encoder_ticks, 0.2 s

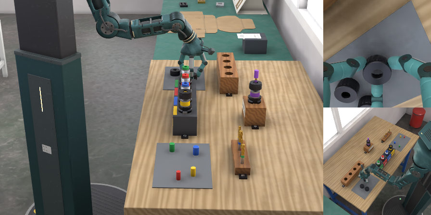R joints 58 12 88 16 -63 154, 334 -353 31, 0 0 -100, -83 56 0, 37, tips 0 -27 151, 23 13 152, -23 13 151. Torso joints 796. Base. Camera -1470 -1361 849, 76 49 -42, 54 -84 -1
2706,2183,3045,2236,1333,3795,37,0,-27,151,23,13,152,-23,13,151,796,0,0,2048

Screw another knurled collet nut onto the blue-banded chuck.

2728,2198,3107,2257,1244,3770,22,0,-11,144,2,0,141,-4,2,141,796,0,0,2048
